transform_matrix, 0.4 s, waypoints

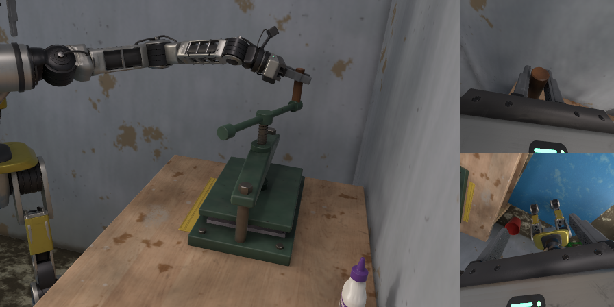R 340 30 481, 0 0 -100, 0 -100 0, 110. L 419 801 360, 52 81 -28, 84 -54 0, 25. Camera 1293 -4 624, -77 50 -40, 52 85 8
right matrix: 1.000 0.000 0.003 0.340 0.000 -1.000 0.003 0.030 0.003 -0.003 -1.000 0.481; gripper: 0.110
left matrix: 0.152 0.841 0.520 0.419 0.235 -0.541 0.807 0.801 0.960 0.000 -0.280 0.360; gripper: 0.025

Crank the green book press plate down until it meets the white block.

right matrix: 1.000 0.000 0.001 0.340 0.000 -1.000 0.002 0.030 0.001 -0.002 -1.000 0.481
left matrix: 0.142 0.859 0.492 0.518 0.239 -0.512 0.825 0.810 0.961 0.000 -0.278 0.360; gripper: 0.014
